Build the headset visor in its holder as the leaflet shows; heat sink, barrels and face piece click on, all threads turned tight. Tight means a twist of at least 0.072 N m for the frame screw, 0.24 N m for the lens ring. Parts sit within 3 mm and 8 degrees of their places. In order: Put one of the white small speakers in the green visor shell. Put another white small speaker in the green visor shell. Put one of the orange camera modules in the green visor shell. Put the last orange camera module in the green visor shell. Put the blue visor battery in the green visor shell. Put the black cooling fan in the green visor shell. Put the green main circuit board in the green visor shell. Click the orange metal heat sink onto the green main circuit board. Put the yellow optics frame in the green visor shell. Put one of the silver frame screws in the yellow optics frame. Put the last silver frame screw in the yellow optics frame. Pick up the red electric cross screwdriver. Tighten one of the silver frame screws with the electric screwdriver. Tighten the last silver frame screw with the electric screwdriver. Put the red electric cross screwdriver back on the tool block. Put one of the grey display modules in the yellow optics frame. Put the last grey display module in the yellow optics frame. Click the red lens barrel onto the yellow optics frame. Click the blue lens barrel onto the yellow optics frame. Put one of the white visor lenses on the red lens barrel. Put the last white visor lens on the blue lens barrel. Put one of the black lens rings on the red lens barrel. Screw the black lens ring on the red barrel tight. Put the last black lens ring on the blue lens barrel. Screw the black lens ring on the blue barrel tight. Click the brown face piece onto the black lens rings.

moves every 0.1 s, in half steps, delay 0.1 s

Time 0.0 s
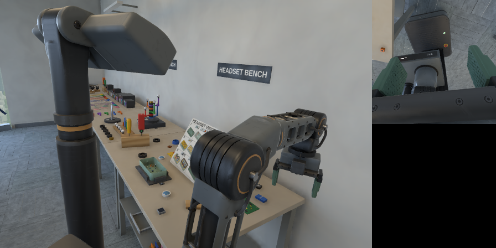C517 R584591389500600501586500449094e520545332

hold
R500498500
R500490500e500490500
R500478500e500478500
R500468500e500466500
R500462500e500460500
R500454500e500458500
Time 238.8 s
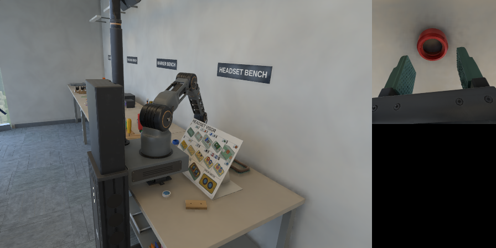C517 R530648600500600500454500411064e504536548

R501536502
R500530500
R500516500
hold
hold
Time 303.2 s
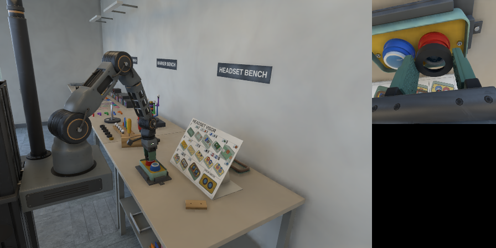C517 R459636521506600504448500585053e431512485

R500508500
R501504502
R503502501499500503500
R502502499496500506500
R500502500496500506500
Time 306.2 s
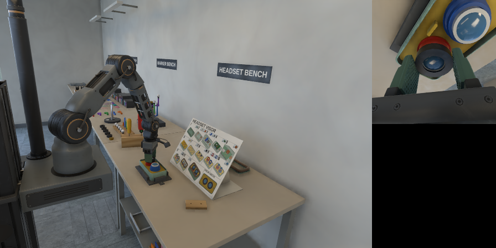C517 R459638521500600501460500408053e433515486

R500500500500618500500
R500500500500618500500
R500500500500618500500
R500500500500618500500
R500500500500612500500
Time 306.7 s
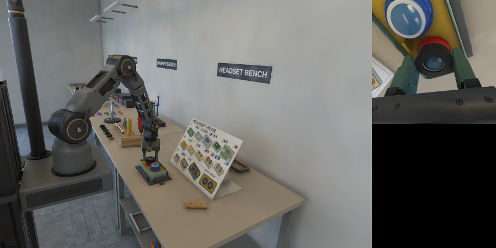C517 R459638521500600501401500485053e433515486

R500500500500584500500
R500500500500550500500
R500500500500522500500
hold
hold
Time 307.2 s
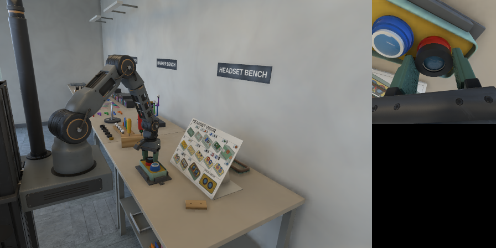C517 R459638521500600501408500539053e433515486

R500500500498502501510
R500500500498502501505
R500500500500500500500
hold
R500500500500492500500
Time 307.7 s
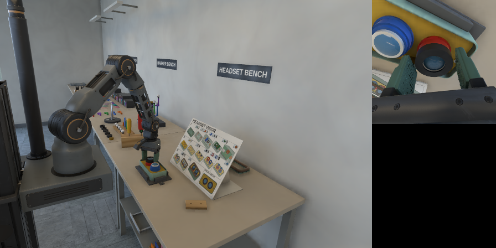C517 R459638521500600500408500540063e433515487

R500500500500450500500
R500498500500406500500
R500498500500386500500
R500500500500382500500
R500500500500382500500
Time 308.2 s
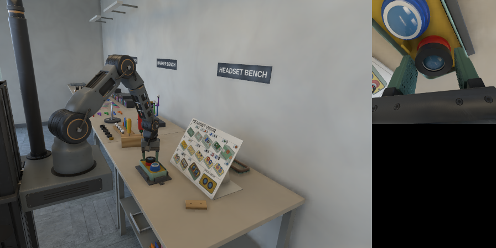C517 R459638521500600500408500460058e433515487

R500500500500382500500
R500500500500382500500
R500500500500382500500
R500500500500382500500
R502500499500382500500
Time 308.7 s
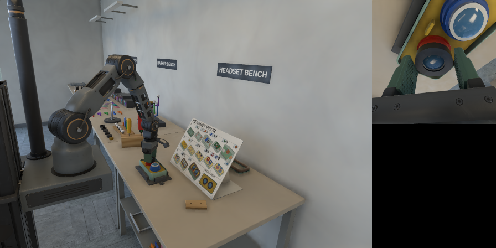C517 R459638521500600500485501401058e433515487

R502500499500382500500
R500500500500384500500
R498500501500384500500
R498500501500382500500
R500500500500382500500
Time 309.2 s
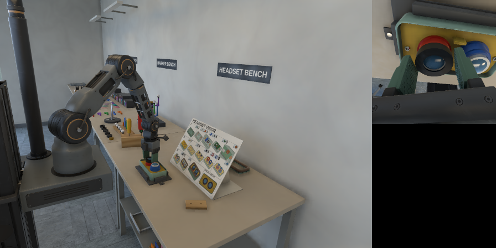C517 R459638521500600501588500453058e433515486

R500500500500384500500
R500500500500382500500
R500500500500382500500
R500500500500382500500
R500500500500382500500
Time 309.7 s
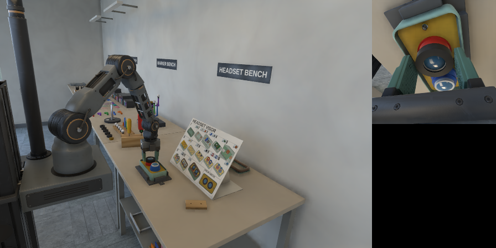C517 R459638521499600501587500550058e433515486

R500500500500382500500
R500500500500382500500
R499500498502384499500
R499500498502384499500
R502498499500388500500
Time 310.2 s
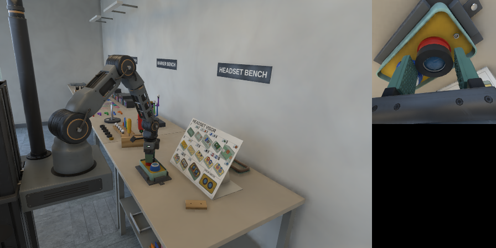C517 R459638521499600501482499598058e433515486

R500498500500400500489
R500500500500440500500
R500500500500478500500
hold
R500500500500510500500
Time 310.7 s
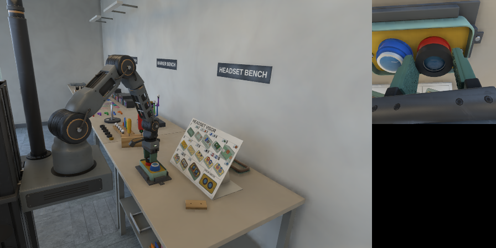C517 R459638521499600500438499579053e433515487

R500500500500552500494
R500502500500594500500
R500502500500612500500
R500500500500616500500
R500500500500618500500
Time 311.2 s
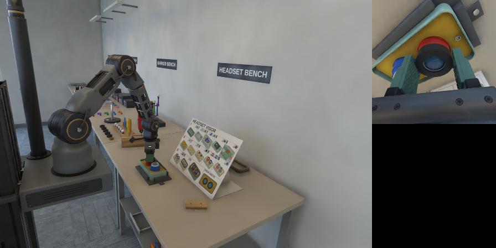C517 R459638521499600501504499600053e433515486

R500502500500618500500
R500502500500618500500
R500502500501618502500
R500502500501618502500
R499502498498618501500
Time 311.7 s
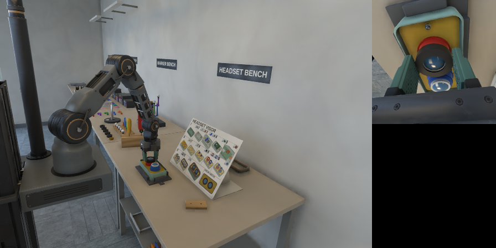C517 R459638521500600502596500530053e433515486

R499502498498618501500
R499502498501618502500
R499502498501618502500
R499502498501618502500
R499502498501618502500
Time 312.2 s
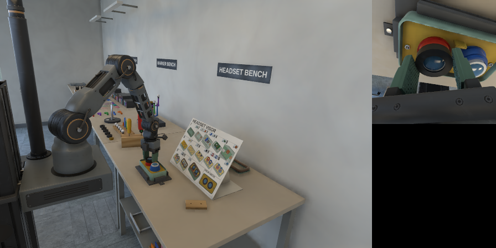C517 R459638521501600501568500427053e433515486

R499502498499618503500
R499502498501618502500
R497500499501618502500
R498502501501618502500
R500502500501618502500
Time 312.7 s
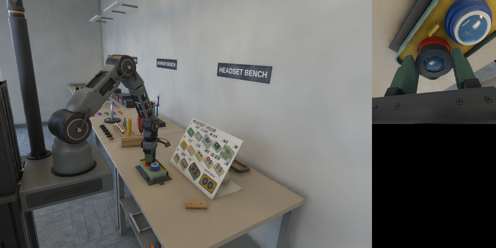C517 R459638521500600500463500407053e433515487

R500502500502618499500
R498502501500618500500
R498502501500618500500
R499502503502618499500
R501502502500614500500
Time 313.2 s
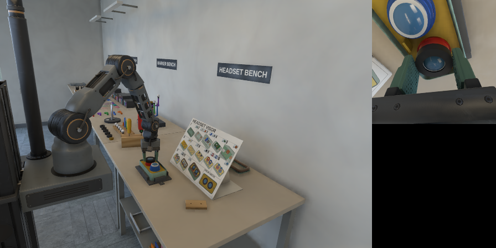C517 R459639521500600500400500493053e433515487

R501500502500600500500
R501500502500562500500
hold
hold
hold
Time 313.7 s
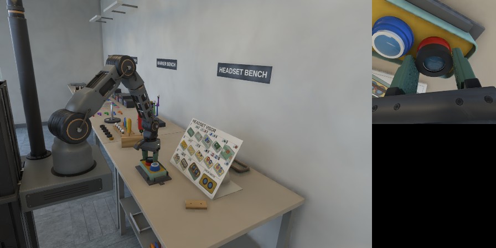C517 R459639521500600500408500539053e433515487

R500500500500500500510
R500500500500500500505
hold
hold
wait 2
R500500500500474500500
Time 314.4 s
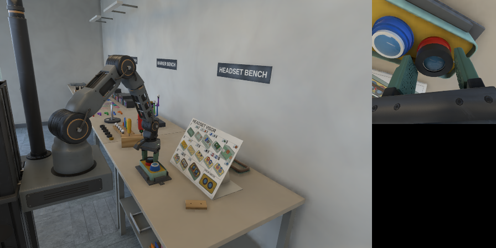C517 R459639521500600500408500539058e433515487

R500500500502426499500
R500500500502394499500
R502500499500384500500
R502500499500382500500
R500500500500382500500
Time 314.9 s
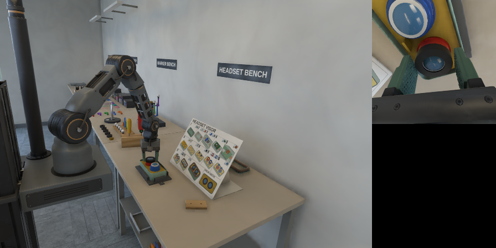C517 R459639521500600500414500450058e433515487

R500500500500384500500
R501500502500384500500
R501500502502382499500
R500500500502382499500
R500500500500382500500
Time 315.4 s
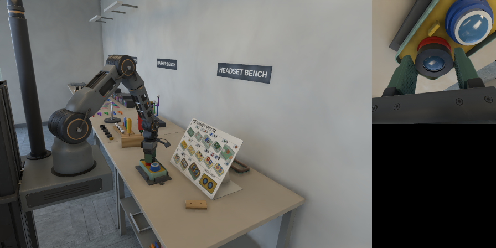C517 R459639521500600501507501400058e433515486

R500500500499382498500
R500500500499382498500
R500500500500382500500
R500500500500384500500
R500500500500382500500
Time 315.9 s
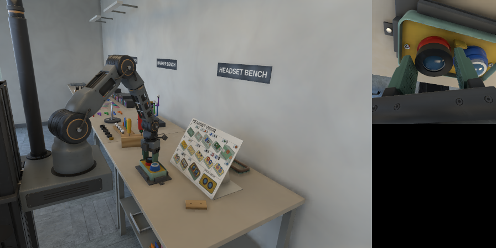C517 R459639521500600501588501453058e433515487

R499498498500382500500
R500500500500382500500
R500500500500384500500
R500500500500382500500
R500500500502382499500
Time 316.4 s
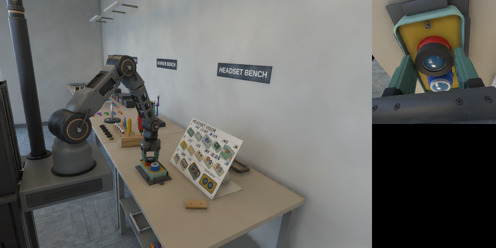C517 R459639521499600501574500568058e433515486

R500500500502382499500
R499500498499382498500
R500500500499382498500
R500500500500386500500
R500500500500390500500
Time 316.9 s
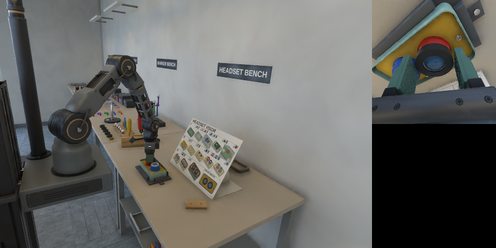C517 R459639521500600500472500596058e433515487

R500500500500418500500
R500500500500462500500
hold
hold
R499500498500502500489
hold
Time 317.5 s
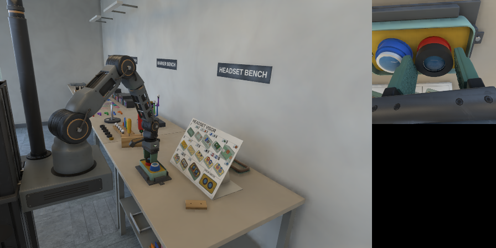C517 R459639521500600500438500579058e433515487

hold
hold
R500498500500508500500
R500500500500550500500
R501500502500594500500
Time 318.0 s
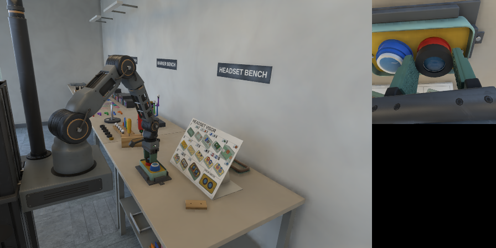C517 R459639521500600500445500583053e433515487

R500500500500614500500
R500500500500618500500
R500500500500618500500
R500500500500618500500
R500500500500618500500
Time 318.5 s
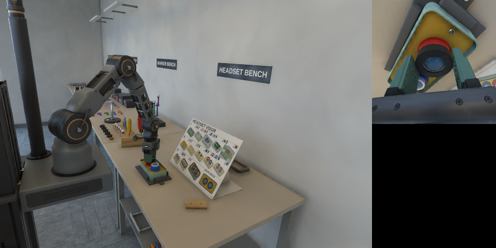C517 R459639521500600501547500588053e433515487

R500500500500618500500
R499500498500618500500
R499500498500618500500
R501500497500618500500
R502500499500616500500
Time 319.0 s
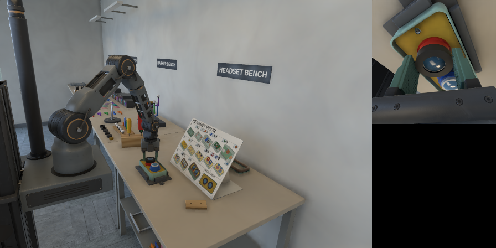C517 R459639521500600501600500496053e433515487

R500500500500618500500
R500500500500618500500
R499500498500618500500
R499500498500620500500
R500500500501618502500
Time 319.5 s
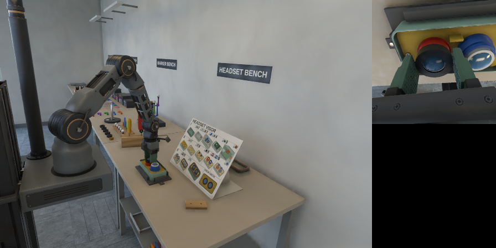C517 R459639521501600501540501408053e433515487

R498500501500618500500
R498500501500618500500
R500500500500618500500
R500500500500618500500
R500500500500618500500
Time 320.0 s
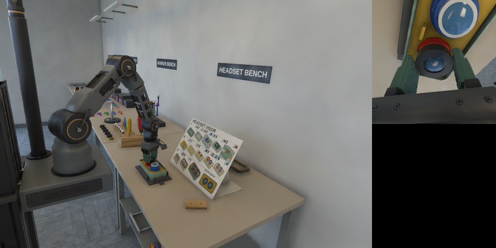C517 R459639521500600500435500424053e433515487

R500500500500618500500
R500500500500618500500
R500500500500612500500
R500500500500600500510
R500500500500560500504
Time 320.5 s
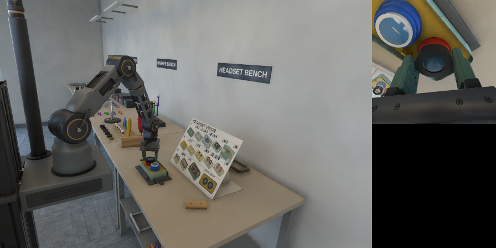C517 R459639521500600500401500514053e433515487

hold
hold
R500500500500500500500
hold
R500500500500492500500
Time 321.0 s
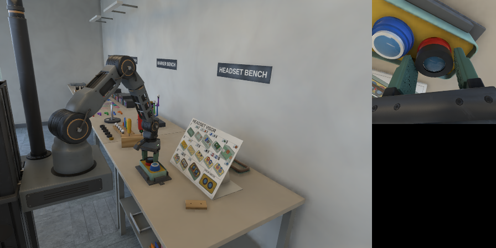C517 R459639521500600500408500540057e433515487

R500500500500450500500
R500498500500406500500
R500498500500386500500
R502500499500382500500
R502500499500384500500
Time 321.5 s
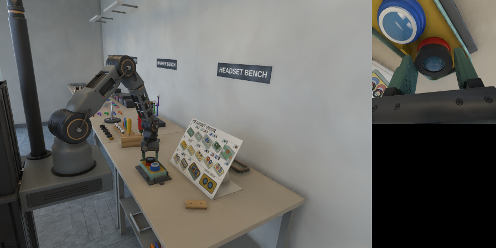C517 R459639521500600500405500470057e433515487

R500500500500384500500
R500500500500382500500
R500500500500382500500
R500500500500384500500
R500500500500382500500
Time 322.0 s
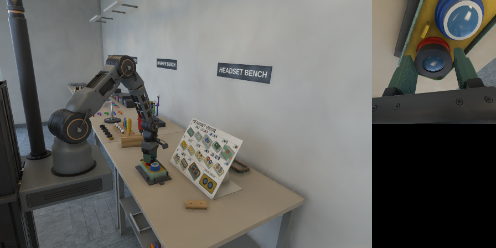C517 R459639521501600501474501403057e433515487

R500500500500382500500
R500500500500388500500
R500500500500414500500
R500500500500444500490
R500500500500474500500
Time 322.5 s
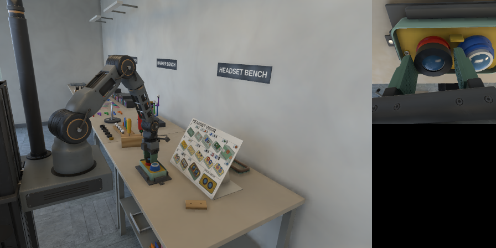C517 R459639521500600501572501431057e433515487

R500500500500492500500
hold
hold
hold
R500500500500508500494
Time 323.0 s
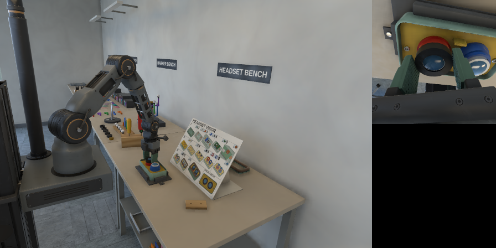C517 R459639521500600501577501436053e433515487

R500500500500550500500
R500500500500594500500
R500500500501614502500
R500500500501618502500
R500500500500618500500
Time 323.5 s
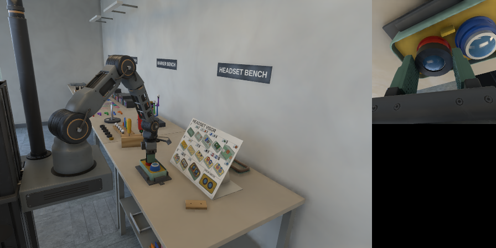C517 R459639521501600501506501400053e433515487

R500500500500620500500
R499500498501620502500
R499500498501612502500
R499500498500584500500
R499500498500556500500
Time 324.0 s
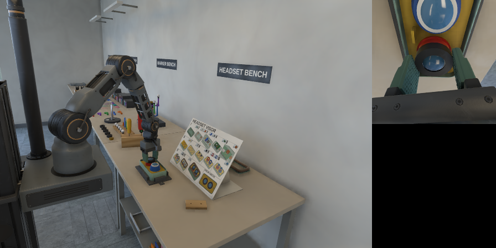C517 R459639521500600500419501441053e433515487

R499500498500530500500
hold
hold
R499500498500502500510
R499500498500502500503
hold
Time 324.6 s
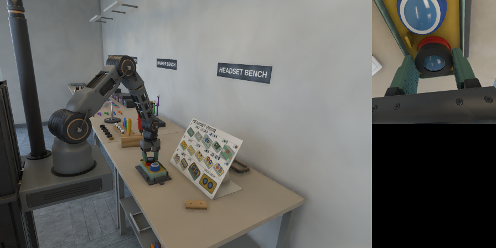C517 R459639521500600501413501452053e433515487

hold
R500500500500502500500
hold
hold
R500474500
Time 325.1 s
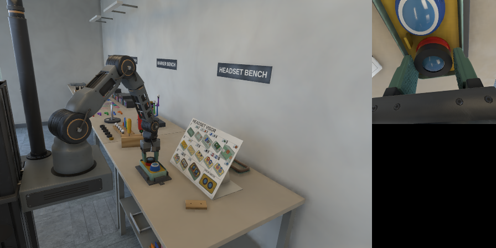C517 R459639521500600500412500453056e433515487

R502446499
R502420499
R499406498
R500398500
R500396500
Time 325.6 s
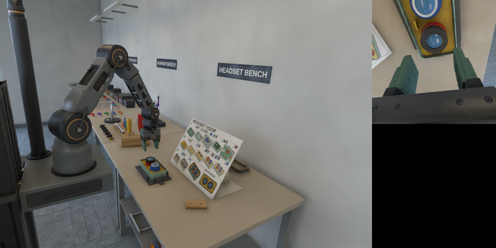C517 R459617521500600501412501453056e425503476

R500396500
R500398500
R500398500
R500404500
R500424500
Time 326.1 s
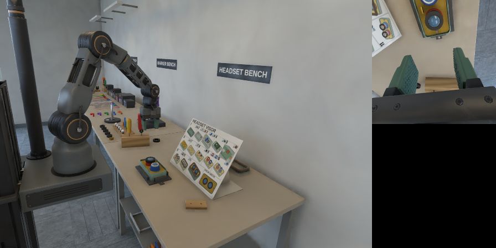C517 R459589521500600501412501453056e415494463

R502448499
R502474499
hold
hold
hold
hold
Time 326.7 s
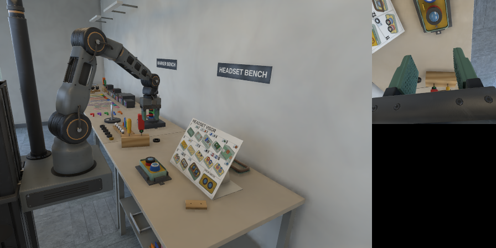C517 R459581521500600501412500452056e413493460

hold
B506500500
B517500500
B529500500
B540500499
R501500502 B549500499
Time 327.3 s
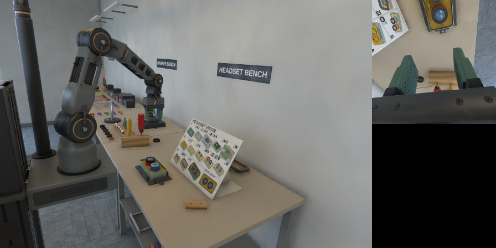C517 R467581525500600501412501452056e423493466

B556500499
B561500499
B564500499
B564500500
B561500500
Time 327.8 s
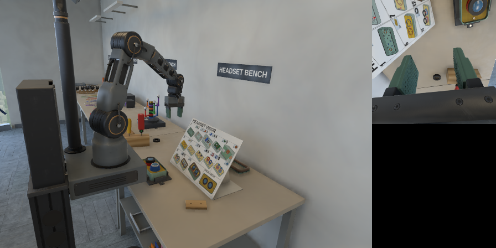C517 R495582542500600501412500453056e452493483

B557500500
B551500499
B542500499
B531500500
B520500500
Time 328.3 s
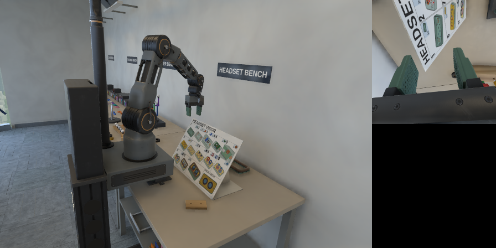C517 R520582556500600500412500453056e474493496

hold
hold
hold
hold
hold
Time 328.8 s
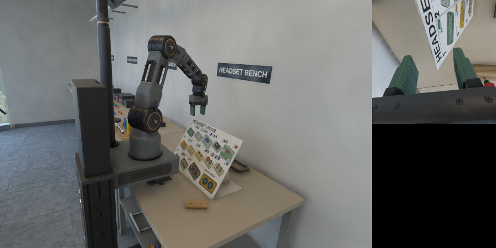C517 R522581557500600501412500453056e476493497

hold
hold
hold
R494482507500492500513
R483472519500478500500
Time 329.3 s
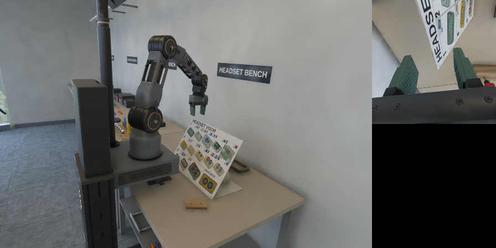C517 R522581558500600500412500452056e475493497

R461502540500450500500
R443540562500424500500
R435556573500414500500
R431558574500412500500
R431560574500412500500
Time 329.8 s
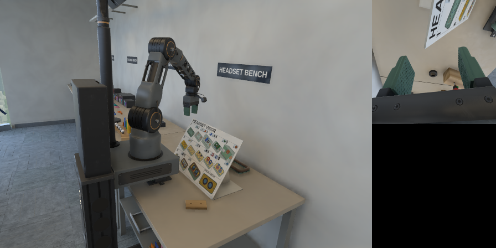C517 R508587572500600500455500411069e475496507

R433560574500412500500
R433558574501412502500
R431558574501410502500
R431558574500412500500
R431560574500412500500
